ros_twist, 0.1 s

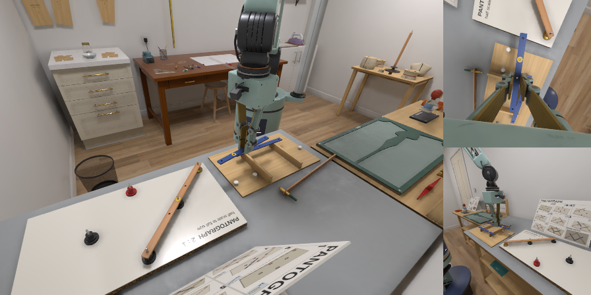R 633 7 116, -1 2 -100, -57 -82 -1, 17. Base. Camera 1213 64 512, -79 -19 -58, -26 97 3

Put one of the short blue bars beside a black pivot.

twist: {linear: {x: 0.182, y: -0.166, z: 0.005}, angular: {x: 0.04, y: -0.03, z: 0.30}}
gripper: {position: 0.000}
cmd_vel: {linear: {x: 0.000, y: 0.000}, angular: {z: 0.00}}
